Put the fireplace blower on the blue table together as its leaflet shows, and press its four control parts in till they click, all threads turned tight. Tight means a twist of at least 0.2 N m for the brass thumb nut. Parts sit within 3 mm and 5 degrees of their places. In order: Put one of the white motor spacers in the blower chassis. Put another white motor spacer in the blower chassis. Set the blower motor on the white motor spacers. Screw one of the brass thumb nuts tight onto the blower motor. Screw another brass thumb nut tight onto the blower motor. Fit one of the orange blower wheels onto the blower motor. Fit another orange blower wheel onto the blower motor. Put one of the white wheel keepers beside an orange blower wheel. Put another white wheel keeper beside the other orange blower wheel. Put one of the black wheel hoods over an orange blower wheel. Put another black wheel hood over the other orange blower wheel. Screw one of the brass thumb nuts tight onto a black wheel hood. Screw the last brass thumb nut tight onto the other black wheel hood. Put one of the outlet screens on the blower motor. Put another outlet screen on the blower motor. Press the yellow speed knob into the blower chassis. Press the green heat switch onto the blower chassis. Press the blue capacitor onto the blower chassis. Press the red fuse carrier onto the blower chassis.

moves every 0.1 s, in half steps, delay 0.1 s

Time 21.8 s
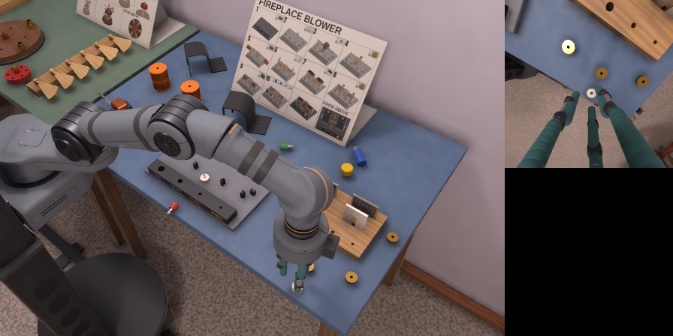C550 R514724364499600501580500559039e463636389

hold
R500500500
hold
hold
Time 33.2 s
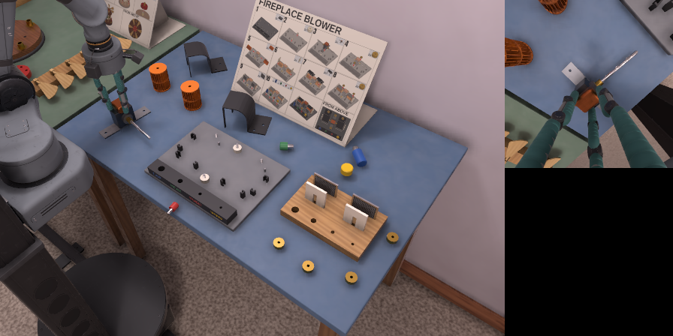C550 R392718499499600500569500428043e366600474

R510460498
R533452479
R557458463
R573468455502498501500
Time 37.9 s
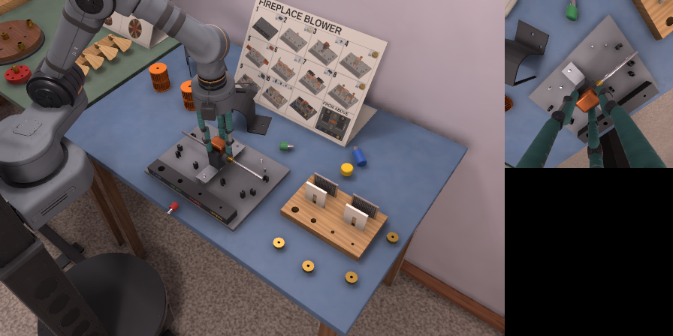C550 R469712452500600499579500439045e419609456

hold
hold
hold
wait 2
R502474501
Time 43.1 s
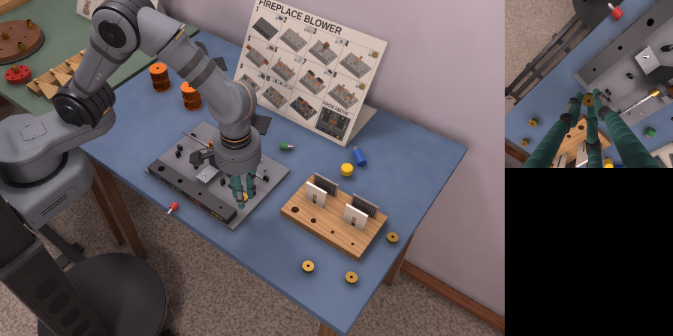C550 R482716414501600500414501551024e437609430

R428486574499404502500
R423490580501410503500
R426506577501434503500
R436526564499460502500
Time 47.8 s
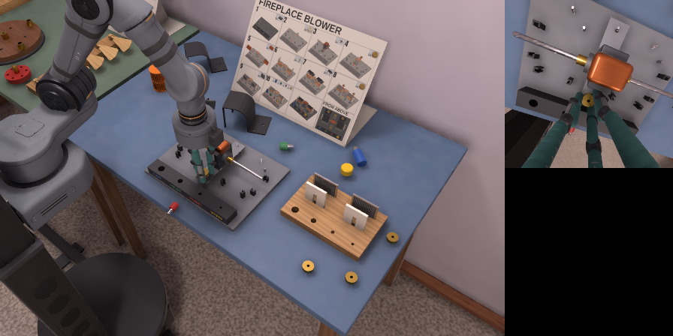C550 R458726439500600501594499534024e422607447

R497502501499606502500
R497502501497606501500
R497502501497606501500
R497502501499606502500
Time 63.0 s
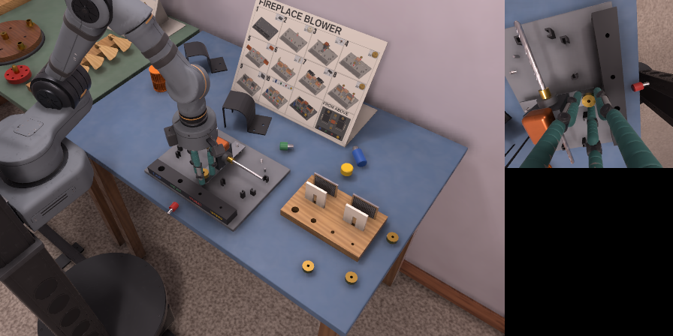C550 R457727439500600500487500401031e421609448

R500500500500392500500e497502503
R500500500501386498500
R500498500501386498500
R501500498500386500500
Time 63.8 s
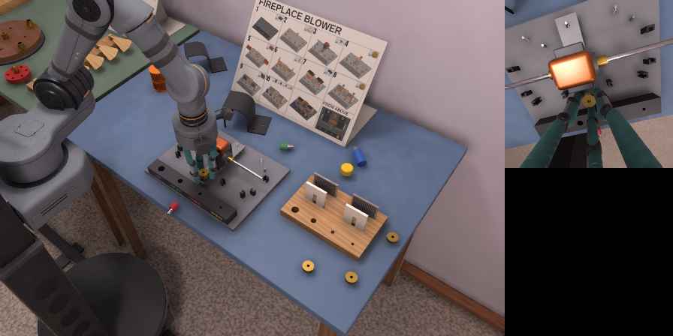C550 R457727439500600500598500481031e422608447

R500500500502386501500
R500500500502386501500
R500500500502386501500
R500500500502386501500
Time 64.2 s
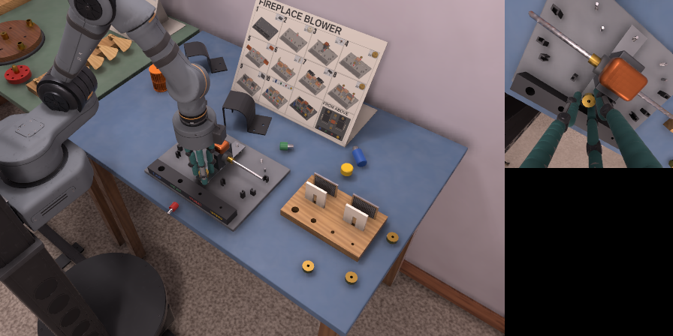C550 R457727439500600500570500571031e423607447

R500500500500386500500
R500500500501386498500
R500500500503386499500
R500500500502386501500
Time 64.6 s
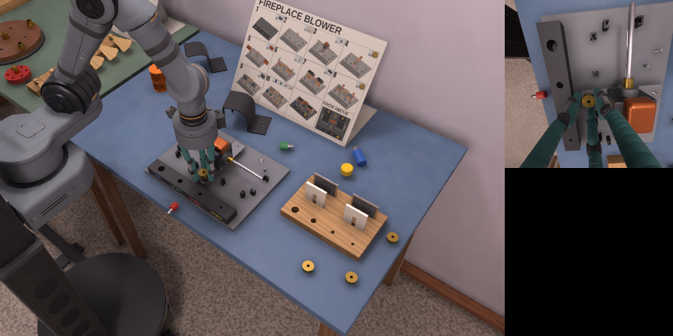C550 R457727439500600500490500600031e424606446

R501500498500386500500
R500500500500386500500
R500500500502386501500
R500500500502386501500
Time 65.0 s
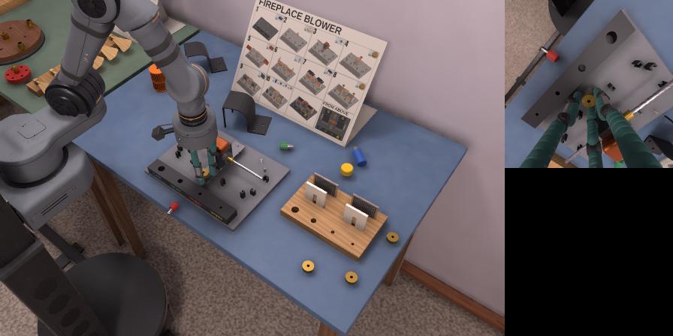C550 R457727439500600500424500565031e426604445

R500500500500386500500
R500500500500390500490
R500500500500426500500
R500500500502472501500
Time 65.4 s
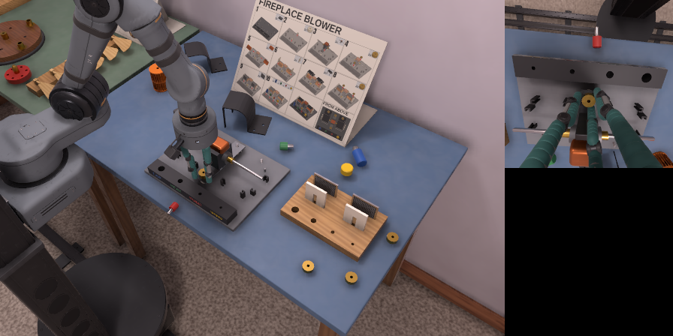C550 R457727439500600500404500474030e427603443

hold
R499500502500504500500
R499500502500540500494
R499500502500586500500
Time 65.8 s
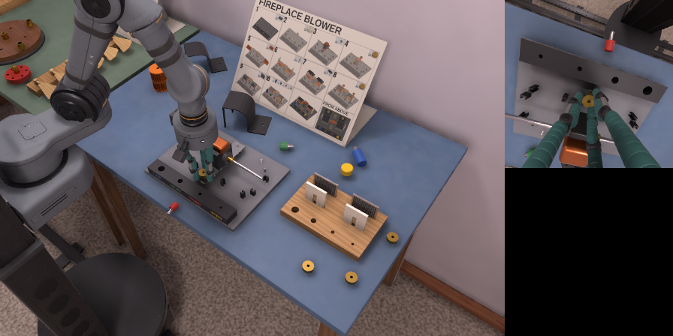C550 R457727439500600500407500462025e427603443

R499500502500610500500
R499500502500616500500
R499500502499618502500
R499502502499616502500
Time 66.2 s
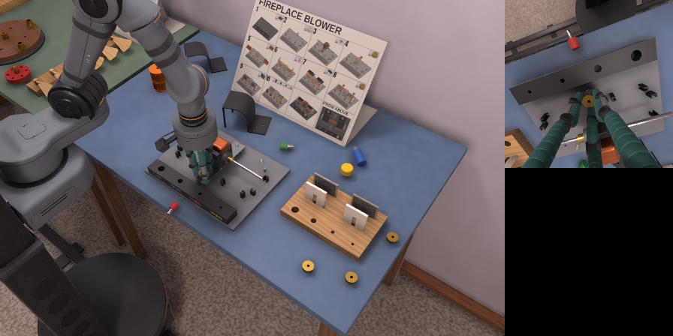C550 R457727439500600500406500535025e426604444

R499502502498616499500
R500502500498616499500
R500502500500616500500
R500502500500616500500
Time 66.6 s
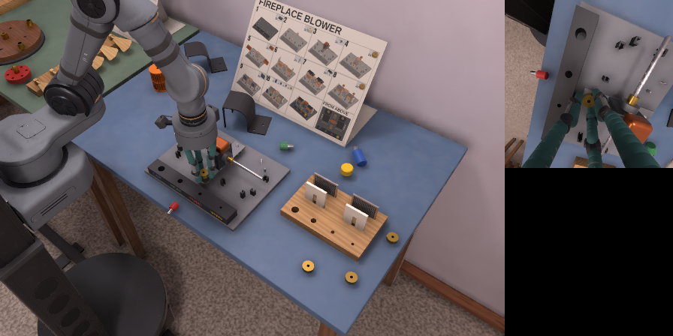C550 R457727439500600500468500595025e425605445

R500502500500616500500
R500502500500616500500
R500502500499614502500
R500502500499614502500
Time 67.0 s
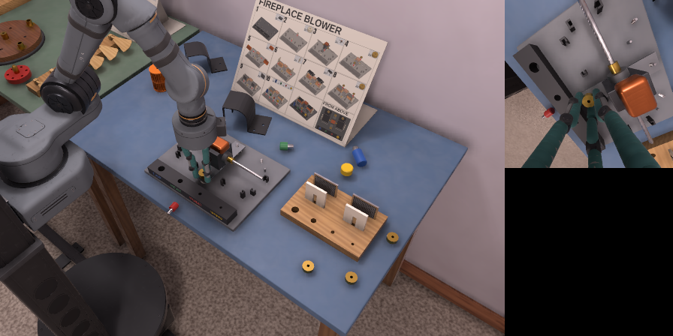C550 R457727439500600500554500584025e424606446

R500502500500616500500
R500502500500616500500
R500502500500616500500
R500502500497616501500
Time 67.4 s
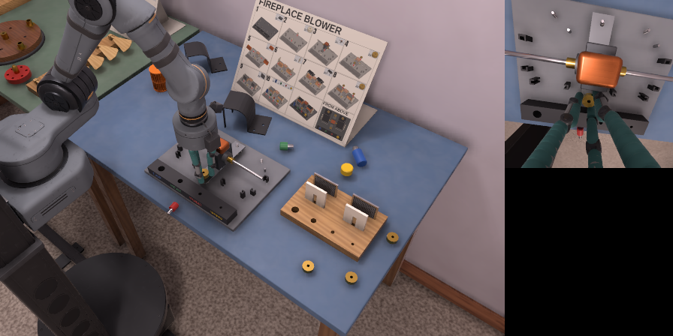C550 R457727439500600500599500512025e423607447

R498502499497614501500
R498502499500614500500
R498502499500616500500
R498502499499616502500
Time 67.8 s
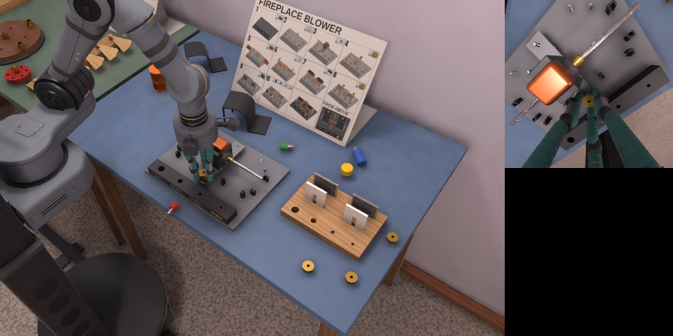C550 R457727439500600500573500431025e422608447

R498502499499616502500
R497502501499612502500
R497502501499576502500
R497502501499530502500
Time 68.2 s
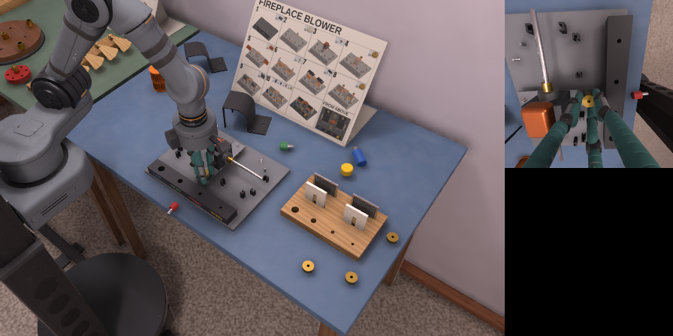C550 R457727439500600501494501400025e421609447

hold
hold
R497502501499498502510
R497502501499498502506
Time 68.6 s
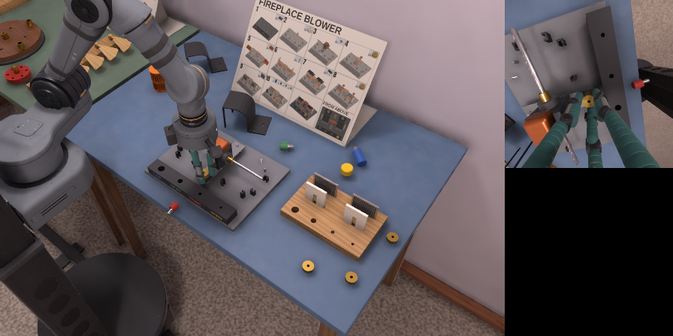C550 R457727439500600500480500402025e421609448

hold
hold
R502500501500496500500
R502500501500462500500
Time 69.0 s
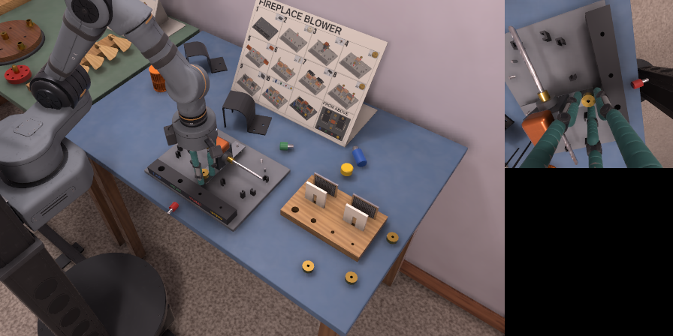C550 R457727439500600500481500402031e421609448

R500500500500418500500e499504502
R500500500500396500500
R500500500501392498500
R500502500501390498500
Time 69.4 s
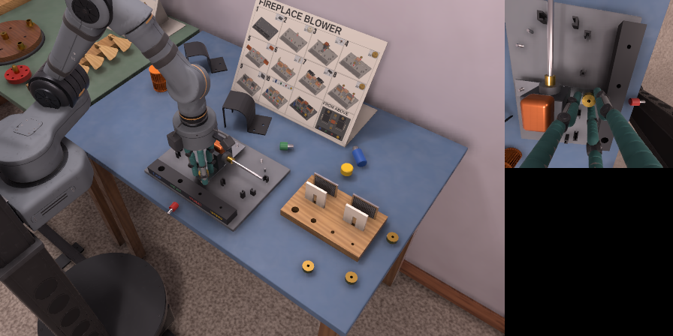C550 R457727439499600500531500405031e421609448

R500500500502390501500
R497500501502392501500
R501500498501392498500
R500500500501392498500
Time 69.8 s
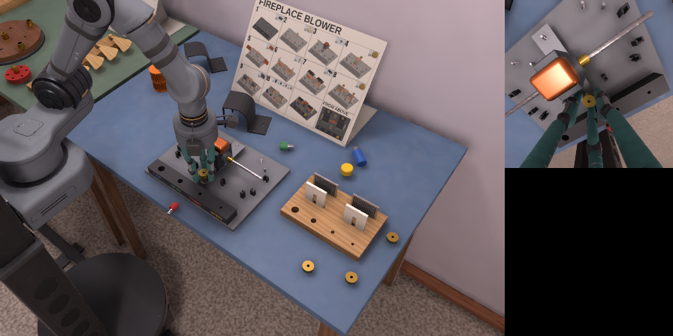C550 R457727439499600500591501459031e422608447

R500500500500392500500
R500500500500390500500
R500500500502390501500
R500500500502392501500
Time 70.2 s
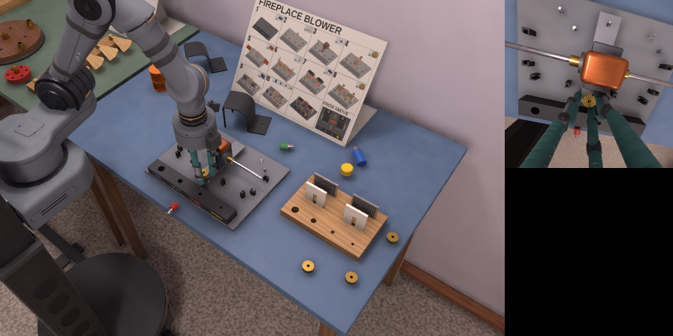C550 R457727439500600500591500541031e423607447

R500500500502392501500
R500500500502392501500
R500500500500392500500
R500500500501390498500
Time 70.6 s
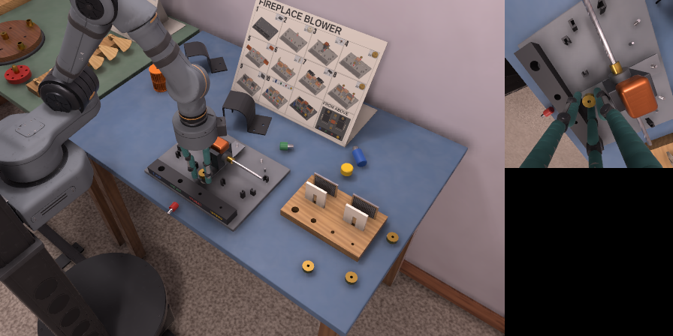C550 R457727439500600500532500595031e424606446

R500500500502390501500
R501500498502392501500
R503500499500392500500
R500500500500392500500
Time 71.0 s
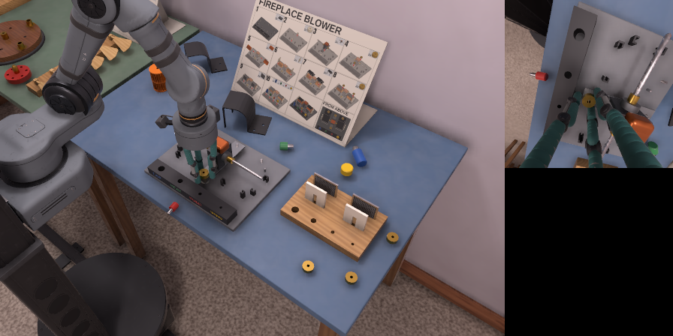C550 R457727439500600500451500587031e425605445

R499500502502392501500
R500500500502392501500
R501500498500392500500
R500500500500392500500
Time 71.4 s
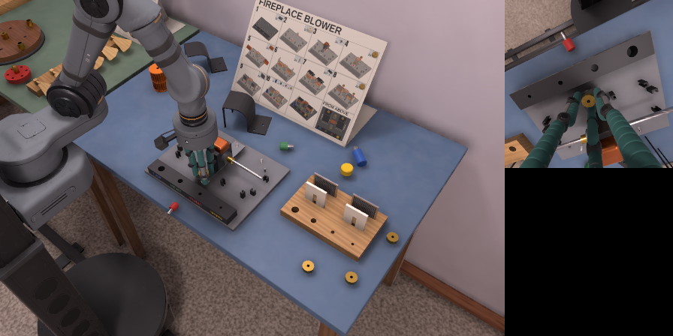C550 R457727439500600500403500523031e427604444

R499500502502394501500
R500500500502428501500e499500497
R500500500501472498500
hold
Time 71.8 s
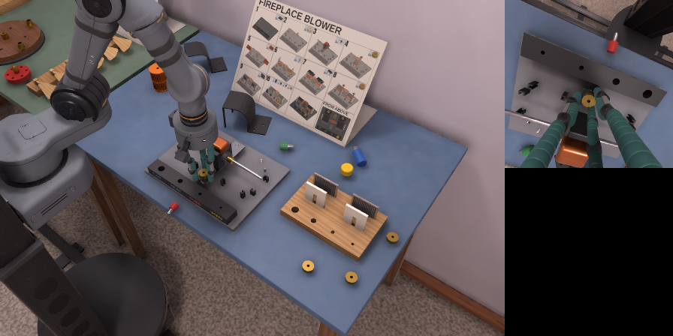C550 R457727439499600500410499456031e428604443

R500500500500500500485
hold
hold
hold
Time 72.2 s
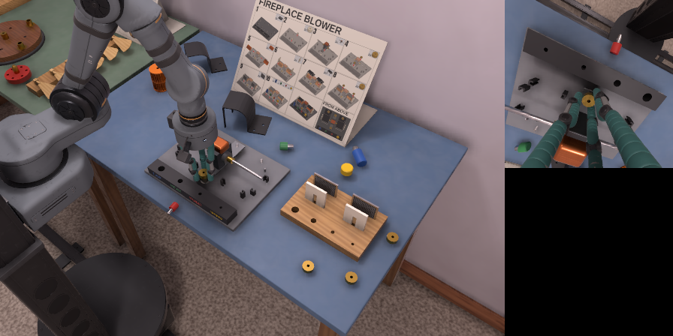C550 R457727439500600500413500450026e427604443

hold
hold
R499500502500504500500
R499500502500538500500
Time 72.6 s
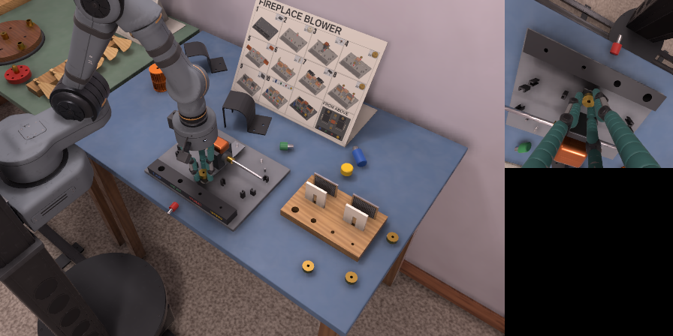C550 R457727439500600500413500451024e427604443

R499500502500580500500
R499500502500602500500
R499502502499606502500
R499502502499606502500
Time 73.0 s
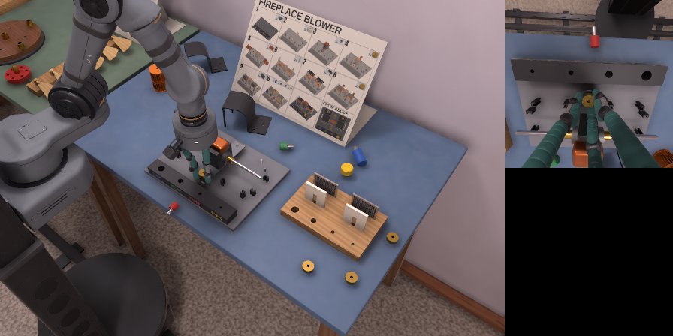C550 R457727439500600500400500498024e426604444

R499502502500606500500
R500502500500608500500
R500502500499606502500
R500502500499606502500
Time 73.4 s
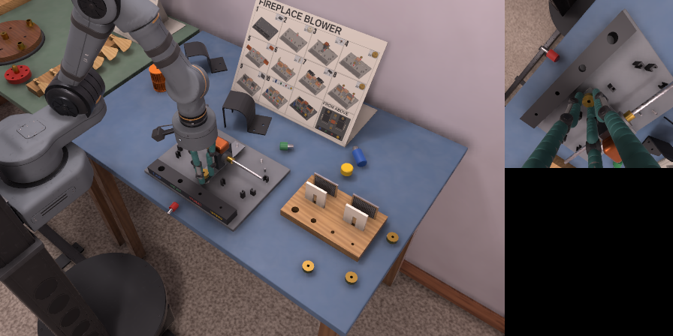C550 R457727439500600500430500572024e425605445

R500502500499606502500
R500502500499606502500
R500502500499606502500
R500502500499606502500
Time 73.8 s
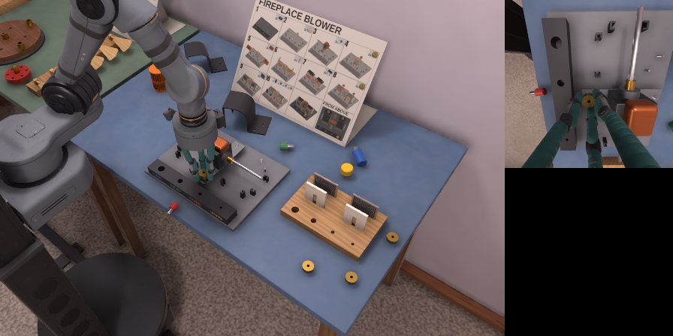C550 R457727439500600500493500600024e424606446

R500502500499606502500
R500502500497606501500
R500502500497606501500
R500502500500606500500
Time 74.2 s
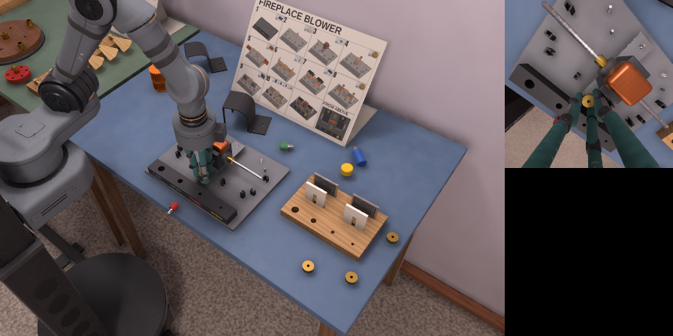C550 R457727439500600500575500566024e423607446

R498502499500606500500
R498502499499606502500
R498502499499606502500
R498502499499606502500
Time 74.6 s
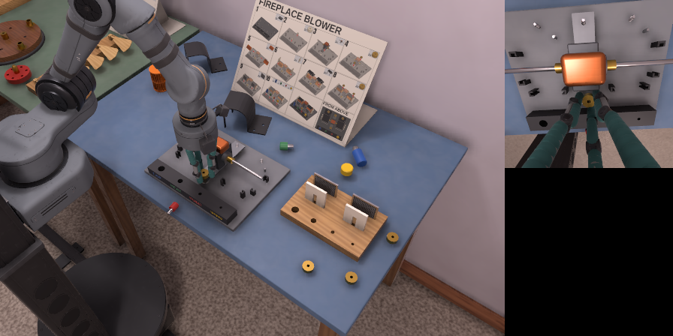C550 R457727439500600500600500501024e423608447

R498502499499604502500
R498502499499590502500
R497502501499572502500
R497502501499562502500
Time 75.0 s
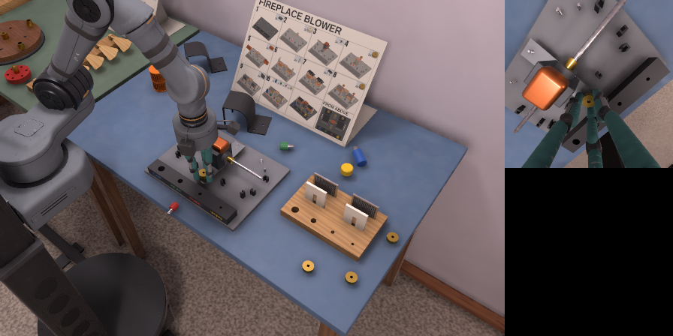C550 R458727439500600501572500431024e422608447

R497502501500560500500
R497502501500542500500
R499502502
hold
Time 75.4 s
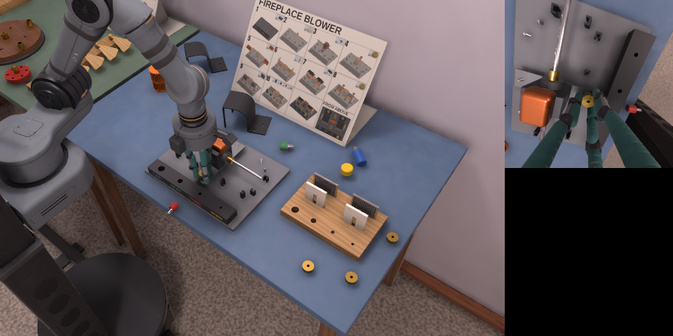C550 R457727439500600500535500406025e421609447

hold
R499500502500502500510
R499500502500502500506
hold
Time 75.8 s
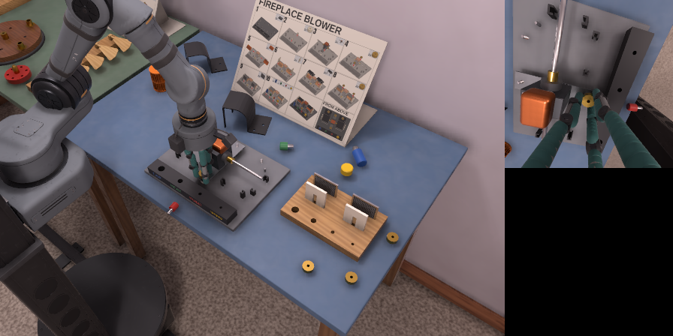C550 R457727439500600500533500406026e421609447

hold
hold
hold
hold
R502476501
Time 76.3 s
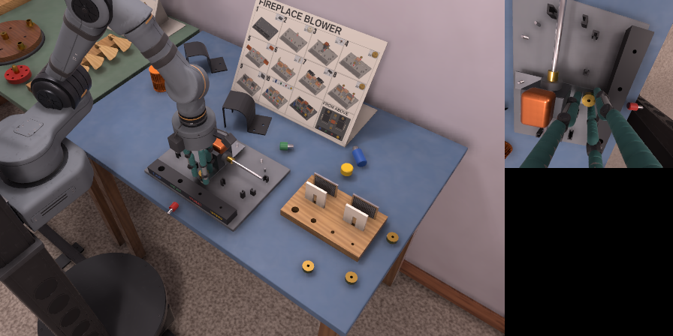C550 R457727439500600500532500405031e421609448

R503448499
R501422498
R500412500
R500426500
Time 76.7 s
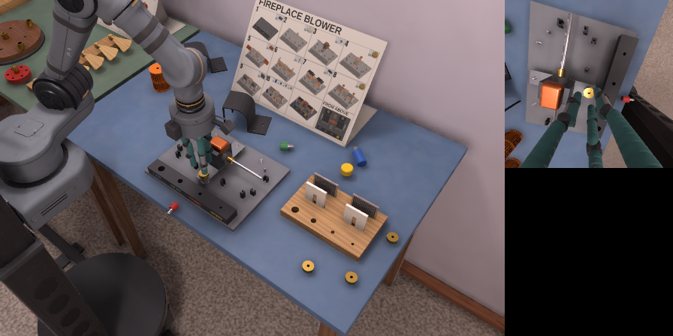C550 R457714439501600500532500405031e415604449

R500450500
R500476500
hold
hold
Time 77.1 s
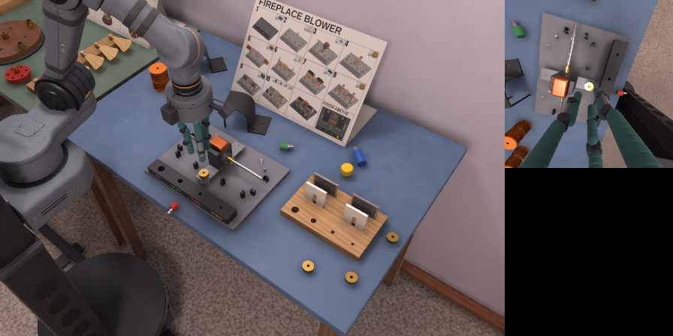C550 R457705439500600500532500405031e409600450

hold
B500499500
B500493500
B500482500
B500469500
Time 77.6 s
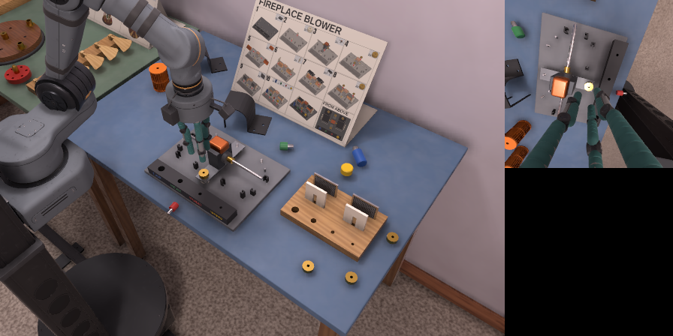C550 R458705439500600500532500405031e410601449

B500457500
B500448500
B500442500
B501438499
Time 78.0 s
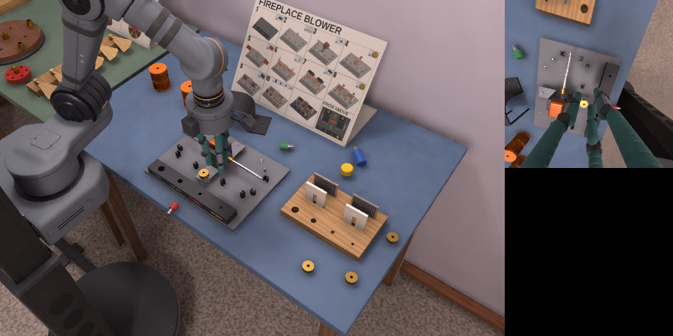C550 R472705428500600500532500405031e424601439

B501438499
B500442500
B500448500
B500455500
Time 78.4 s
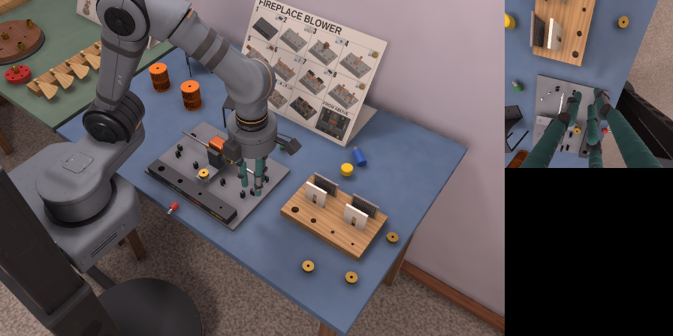C550 R493705411500600500532500405031e445601422

B500466500
B500478500
B500491500
hold
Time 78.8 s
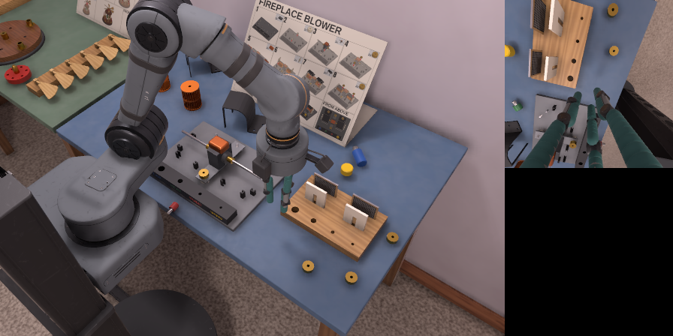C550 R506705401500600500532501405031e458601412

hold
hold
hold
hold
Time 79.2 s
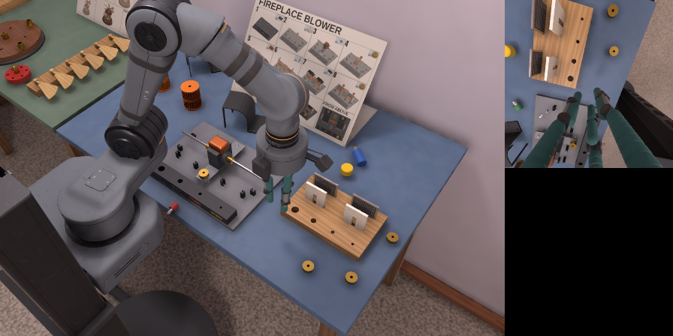C550 R505705401500600500532500405031e458601412

hold
R509506484500484500511
R520514469500464500500
R524518464500440500500
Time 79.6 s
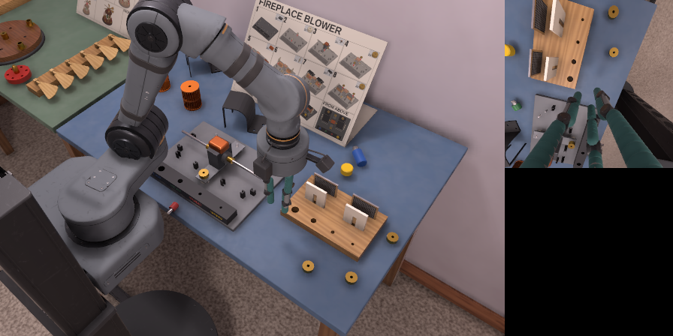C550 R506705400500600500537500407032e459601411

R521514466500420500500
R517512470501412498500
R515512474501410498500
R514512478500410500500
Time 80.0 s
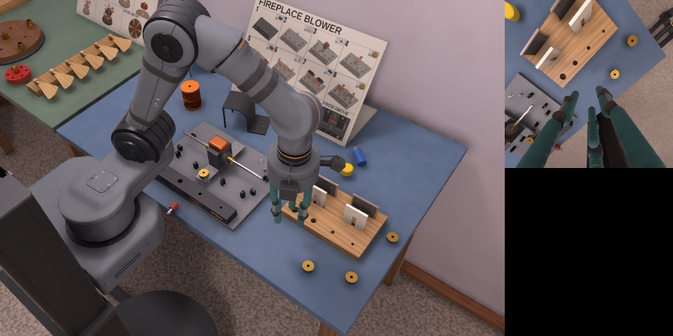C550 R511709392500600500580500440042e465602406

R514510478500408500500
R514508478501408498500
R511508479501410498500
R511510479500410500500
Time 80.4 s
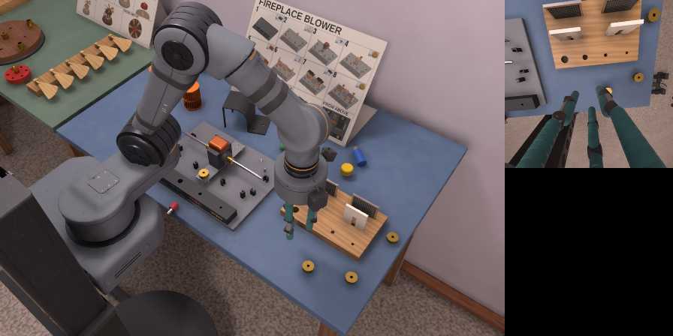C550 R514711387500600500600500506042e470603402

R513512479500410500500
R513512479502410501500
R513512479502410501500
R515514476501410498500
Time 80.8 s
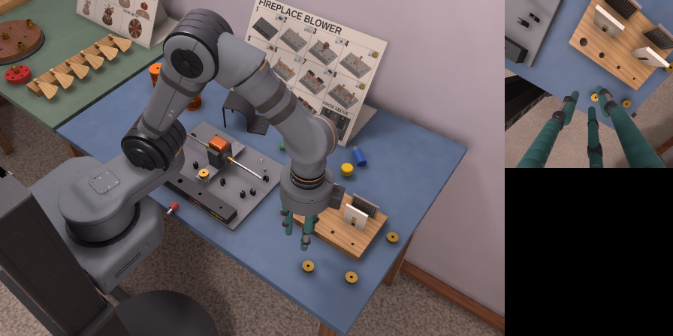C550 R516713383500600500579500562042e474604398

R515520476501410498500
R515526476500414500500
R515532474500424500500
R510538482500450500500
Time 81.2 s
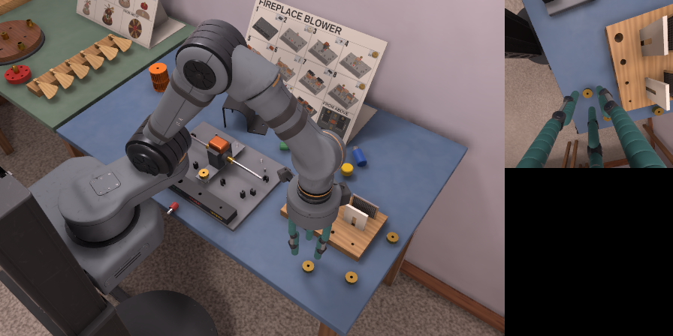C550 R520718377500600500514500599042e480606393

R504538491501476498500
R501522498501492498500
hold
hold
